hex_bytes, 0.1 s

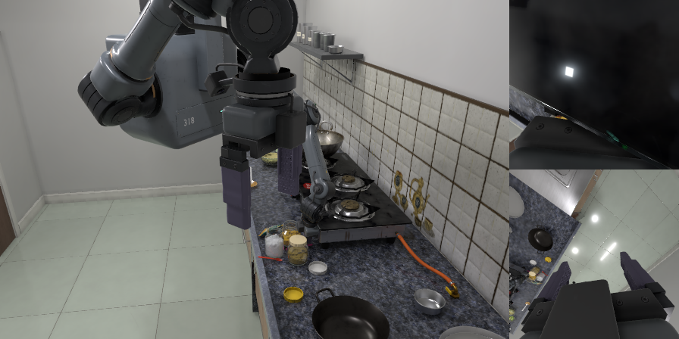R 10 221 432, 0 100 0, -60 0 -80, 94. L 198 881 1354, 0 92 39, 14 39 -91, 0. Base. Camera 903, -1 39 92, 100 2 0

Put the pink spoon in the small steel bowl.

800800800800800800000802806818800800800FFE800800800
